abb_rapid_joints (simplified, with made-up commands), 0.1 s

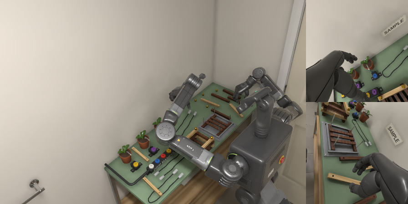R joints 6 59 27 100 90 -98 -45, 361 -461 107, 0 0 -100, 63 78 0, 28, tips 15 25 124, 24 67 125, 6 68 125, -10 40 66, -21 39 59. L joints 109 15 -73 92 71 -102 72, 484 -4 328, 0 0 -100, -100 0 0, 96, tips 15 12 123, 23 -106 124, 6 -106 125, -10 -40 66, -21 -39 60. Torso joints 312. Base. Camera -375 939 1391, 59 -51 -63, -71 -70 -10
T_ROB_R: MoveAbsJ [5.7,58.9,26.6,100.1,89.9,-98.2,-45.5], v10, fine, tool0;
T_ROB_R: g_MoveTo 27.6;
T_ROB_R: Set_thumb [15.2,25.3,124.0];
T_ROB_R: Set_index [23.8,67.3,125.2];
T_ROB_R: Set_middle [5.9,68.3,124.9];
T_ROB_R: Set_ring [-10.0,40.1,65.7];
T_ROB_R: Set_little [-21.4,39.3,59.3];
T_ROB_L: MoveAbsJ [108.8,15.1,-72.8,91.6,70.9,-101.7,71.7], v10, fine, tool0;
T_ROB_L: g_MoveTo 96.0;
T_ROB_L: Set_thumb [15.1,12.3,123.0];
T_ROB_L: Set_index [23.2,-105.5,124.3];
T_ROB_L: Set_middle [6.0,-106.1,125.3];
T_ROB_L: Set_ring [-9.7,-40.1,66.4];
T_ROB_L: Set_little [-21.1,-39.1,60.1];
Set_torso [311.8];
Set_base [0.0,0.0,0.0];

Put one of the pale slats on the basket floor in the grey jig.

T_ROB_R: MoveAbsJ [7.2,57.6,21.1,96.1,91.1,-98.3,-56.6], v300, fine, tool0;
T_ROB_R: g_MoveTo 28.9;
T_ROB_R: Set_thumb [15.2,25.2,124.3];
T_ROB_R: Set_index [23.8,68.4,125.7];
T_ROB_R: Set_middle [6.0,68.9,125.5];
T_ROB_R: Set_ring [-10.0,40.0,66.7];
T_ROB_R: Set_little [-21.2,39.3,59.3];
T_ROB_L: Set_thumb [15.0,12.0,123.1];
T_ROB_L: Set_index [23.1,-105.6,124.3];
T_ROB_L: Set_middle [6.0,-106.2,125.3];
T_ROB_L: Set_ring [-9.8,-40.1,66.2];
T_ROB_L: Set_little [-20.9,-39.2,60.2];
